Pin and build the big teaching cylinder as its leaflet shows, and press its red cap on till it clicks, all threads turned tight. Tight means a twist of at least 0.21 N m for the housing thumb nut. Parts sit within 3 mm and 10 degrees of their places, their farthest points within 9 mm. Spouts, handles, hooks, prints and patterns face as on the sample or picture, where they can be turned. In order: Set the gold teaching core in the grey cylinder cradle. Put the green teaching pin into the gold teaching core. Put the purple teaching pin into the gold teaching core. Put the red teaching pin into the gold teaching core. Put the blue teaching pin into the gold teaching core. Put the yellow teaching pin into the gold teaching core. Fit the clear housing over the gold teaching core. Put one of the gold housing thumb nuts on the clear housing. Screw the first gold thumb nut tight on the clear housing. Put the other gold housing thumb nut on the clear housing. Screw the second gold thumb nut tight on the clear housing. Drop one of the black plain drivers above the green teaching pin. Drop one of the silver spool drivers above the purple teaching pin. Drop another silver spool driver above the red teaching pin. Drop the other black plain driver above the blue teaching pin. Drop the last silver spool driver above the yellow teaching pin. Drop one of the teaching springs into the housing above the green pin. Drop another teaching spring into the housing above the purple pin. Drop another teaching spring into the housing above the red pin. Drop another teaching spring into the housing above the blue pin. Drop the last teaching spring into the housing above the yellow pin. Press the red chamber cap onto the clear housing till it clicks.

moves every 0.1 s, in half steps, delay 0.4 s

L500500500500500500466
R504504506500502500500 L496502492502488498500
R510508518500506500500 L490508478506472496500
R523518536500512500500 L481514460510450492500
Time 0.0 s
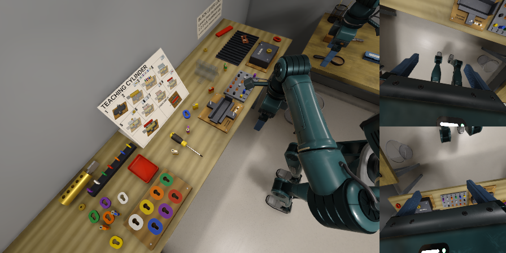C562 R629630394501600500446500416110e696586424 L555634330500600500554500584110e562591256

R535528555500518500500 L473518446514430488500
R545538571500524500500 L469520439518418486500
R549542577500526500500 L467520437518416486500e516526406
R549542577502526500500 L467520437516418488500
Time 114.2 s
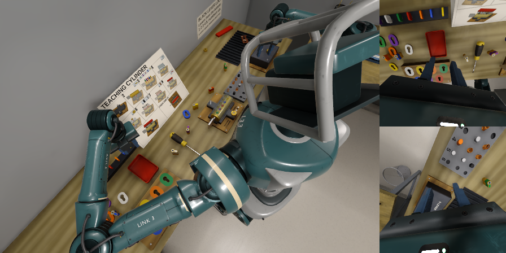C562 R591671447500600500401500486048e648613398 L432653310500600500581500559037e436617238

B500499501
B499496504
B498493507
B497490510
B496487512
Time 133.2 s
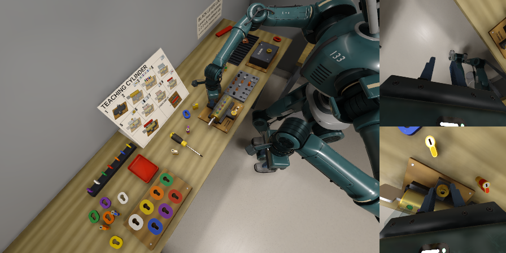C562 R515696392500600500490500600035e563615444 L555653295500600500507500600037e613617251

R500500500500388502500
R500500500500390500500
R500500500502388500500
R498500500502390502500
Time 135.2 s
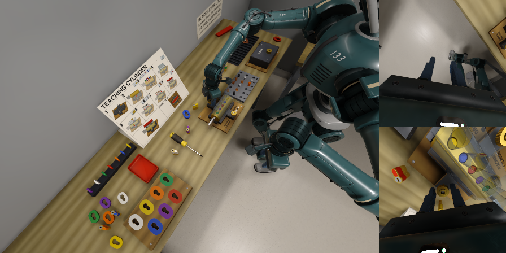C562 R515696392500600500540500408034e563622446 L555653295500600500507500600037e613617251

R500500500500582500500
R500500500500608500500e498490496
R500500500500616498500
R500500500498616498500
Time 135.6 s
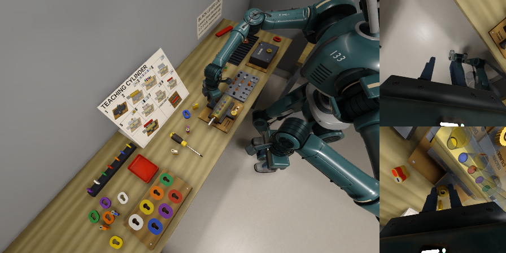C562 R515696392500600500540500408026e563622446 L555653295500600500507500600037e613617251

R500500500498616498500
R500500500498618500500
R500500500500616500500
R500500500500614500500e502488498
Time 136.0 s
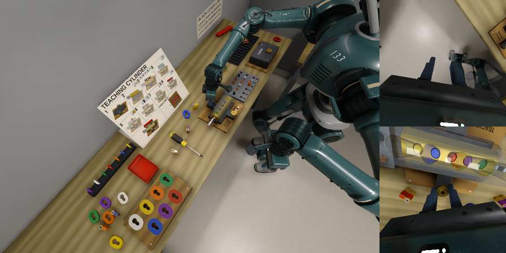C562 R515696392500600500473500404026e563620446 L555653295500600500507500600037e613617251

R500500500498616500500
R500500500498616498500
R500500500498616498500
R500500500500616500500
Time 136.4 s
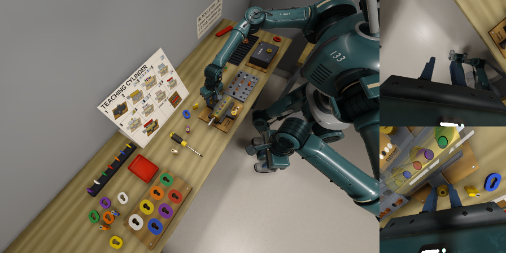C562 R515696392500600500415500447026e563619445 L555653295500600500507500600037e613617251

R500500500500618498500e500488492
R500500500500616498500
R500502500500618498500
R500502500498616498500
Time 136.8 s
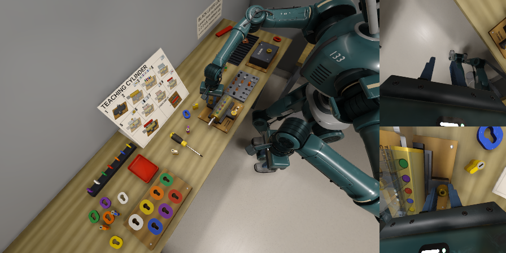C562 R515696392500600500407500537026e563618445 L555653295500600500507500600037e612617252

R500502500498614500500
R500502500498616500500
R500502500498616498500e502482490
R500502500498616498500
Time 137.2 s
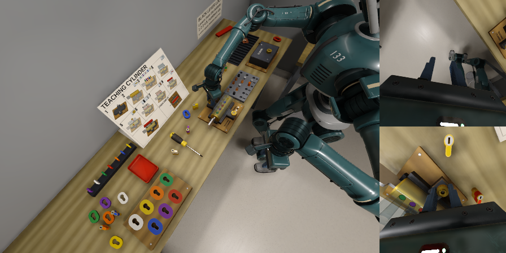C562 R515696392500600500466500594026e563615444 L555653295500600500507500600037e613617252

R500502500498616498500
R500502500500616498500
R500502500500616500500
R500502500500616500500
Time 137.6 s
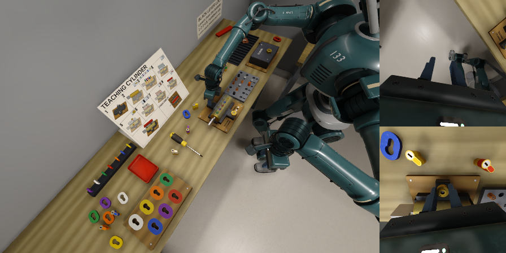C562 R515696392499600500537500593026e563613442 L555653295500600500507500600037e613617251

R500502500498614498500
R500502500498580500500
R502502500500536500500
hold
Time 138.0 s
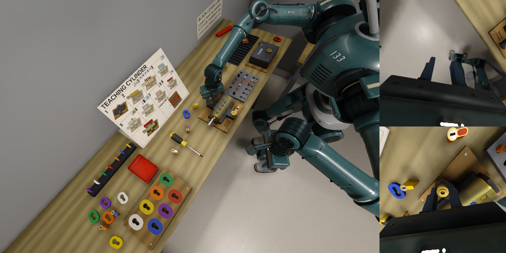C562 R515696392500600500597500524026e564610440 L555653295500600500507500600037e613617251

hold
R502502500500498500510
R500502500500498500509
hold
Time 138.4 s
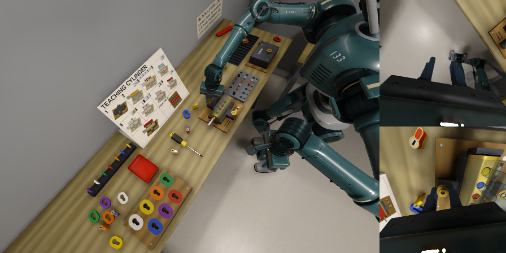C562 R515696392499600500595501469026e564608439 L555653295500600500507500600037e613617251

hold
R500498500500496500500
R500498500500464500500
R500500500500424500500
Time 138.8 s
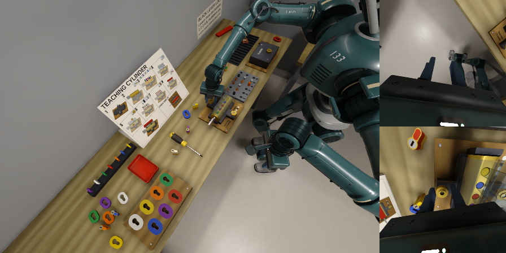C562 R515696392499600500595500469035e564608439 L555653295500600500507500600037e613617251

R500502500502400500500
R500500500502394500500
R500498500500392502500
R500500500500392502500
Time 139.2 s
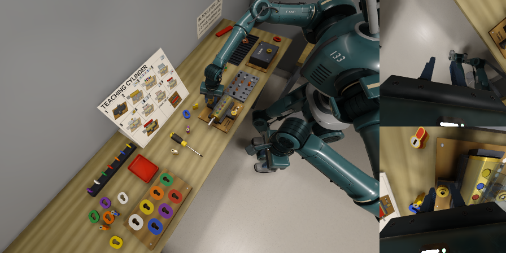C562 R515696392499600500598500478035e564608439 L555653295500600500507500600037e613617251

R500502500500392500500
R500500500500392500500
R500500500500392502500
R500500500500392502500
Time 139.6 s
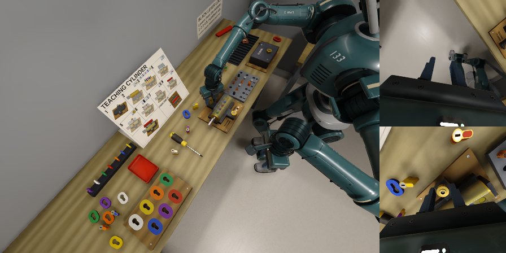C562 R515696392500600500587500550035e564611441 L555653295500600500507500600037e613617251

R500500500502394502500
R500500500502394502500
R500500500500392500500e500504502
R500500500500392500500
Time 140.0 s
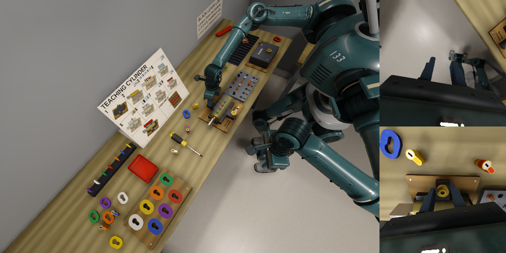C562 R515696392500600500526500597035e563614443 L555653295500600500507500600037e613617251

R500500500500392502500
R500500500500392502500
R500500500502394500500
R500500500502392500500
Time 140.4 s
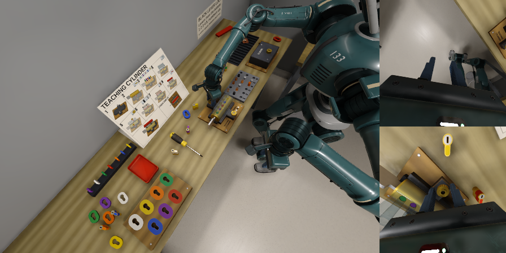C562 R515696392500600500451500587035e563616444 L555653295500600500507500600037e613617251

R500500498500392500500
R500500500500392502500
R500500500500392502500
R500500500500392500500
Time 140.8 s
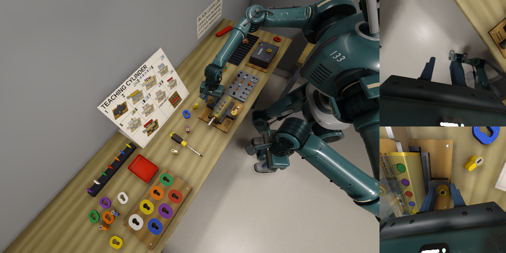C562 R515696392500600500404500528035e563618445 L555653295500600500507500600037e613617251

R498500502502392500500
R500500500502392502500e500502502
R500500500500392502500
R500500500500390500500
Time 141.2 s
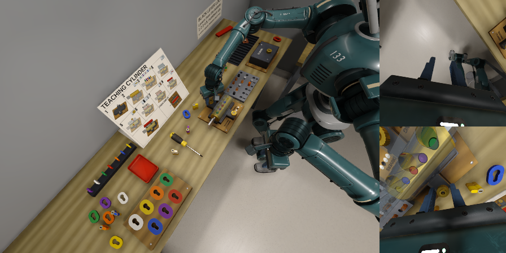C562 R515696392500600500408500461035e563620446 L555653295500600500507500600037e613617251

R500500502502392500500
R500500500500396502500
R500500500500426500500
R500500500500466500500
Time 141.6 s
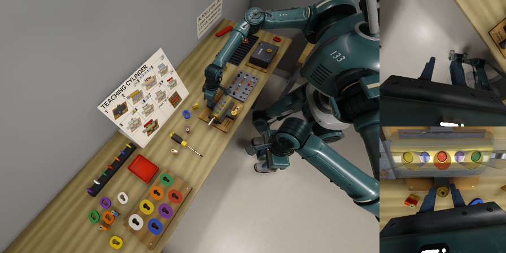C562 R515696392499600500462500407035e563621446 L555653295500600500507500600037e613617251

hold
R500500500500500500465
hold
hold
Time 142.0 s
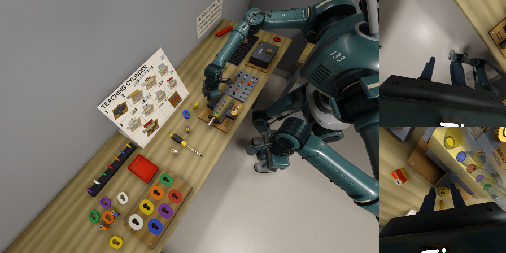C562 R515696392500600500535500406035e563622447 L555653295500600500507500600037e613617251

hold
R500500500500504500500
R500500500500538500500
R500502500500582500500e498488496
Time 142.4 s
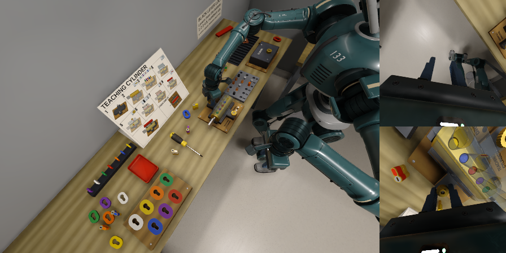C562 R515696392500600500542500409027e563622446 L555653295500600500507500600037e613617251

R500502500500610500500
R500502500500614498500
R500502500498616498500
R500502500498616498500
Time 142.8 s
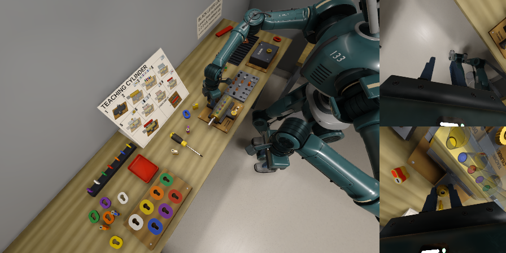C562 R515696392500600500533500405027e563622446 L555653295500600500507500600037e613617251

R500502500498616498500
R500502500498618500500
R500502500500616500500
R500502500500616500500
